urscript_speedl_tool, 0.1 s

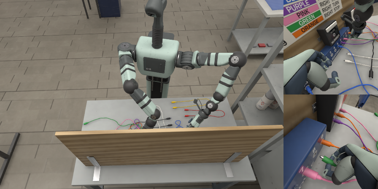R -20 1218 454, 25 81 -53, -93 35 9, 2, tips 14 29 90, 15 49 92, 5 38 52, -9 36 47. L 270 1097 549, -39 90 19, 47 1 88, 10, tips 14 -23 91, 14 -56 92, 5 -36 63, -8 -34 56. Base. Camera 1247, -2 81 59, 100 3 0

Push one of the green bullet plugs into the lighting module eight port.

speedl(in_tool([0.027, -0.007, 0.016, -0.06, 0.00, 0.07]), a=5) # right
rq_move(255) # right
set_thumb([0.000, 0.000, 0.000]) # right
set_index([0.000, 0.000, 0.000]) # right
set_middle([0.000, 0.000, 0.000]) # right
set_ring([0.000, 0.000, 0.000]) # right
speedl(in_tool([0.000, 0.000, 0.000, 0.00, 0.00, 0.00]), a=5) # left
rq_move(222) # left
set_thumb([0.000, 0.000, 0.000]) # left
set_index([0.000, 0.000, 0.000]) # left
set_middle([0.000, 0.000, 0.000]) # left
set_ring([0.000, 0.000, 0.000]) # left
set_base([0.000, 0.000, 0.00])
